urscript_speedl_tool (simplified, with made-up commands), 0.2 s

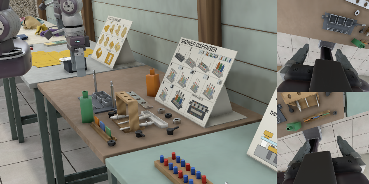R -234 357 1554, 0 100 0, 29 0 -96, 94. L -353 301 2053, 1 100 0, 40 0 -91, 94. Base. Camera 615, -2 28 96, 100 7 0

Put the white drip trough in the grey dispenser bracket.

right: speedl(in_tool([0.092, -0.027, 0.037, 0.00, -0.01, -0.31]), a=5)
right: rq_move(109)
left: speedl(in_tool([0.000, 0.000, 0.000, 0.00, 0.00, 0.00]), a=5)
left: rq_move(0)
set_base([0.000, 0.000, 0.00])
